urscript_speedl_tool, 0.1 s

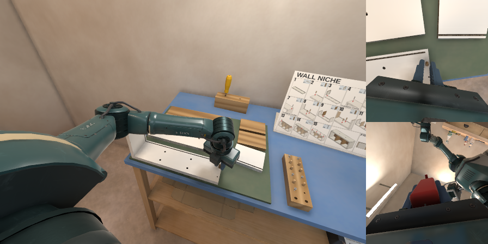R 481 250 98, -87 -26 43, -50 48 -73, 42. L 138 506 389, 13 97 18, 76 2 -65, 15. Base. Head 36 38. Camera 1353, 0 62 79, 100 0 0

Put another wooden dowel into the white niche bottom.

speedl(in_tool([0.000, 0.000, 0.000, 0.00, 0.00, 0.00]), a=5) # right
rq_move(181) # right
speedl(in_tool([0.000, 0.000, 0.000, 0.00, 0.00, 0.00]), a=5) # left
rq_move(213) # left
set_base([0.000, 0.000, 0.00])
set_head([0.00, 0.00])
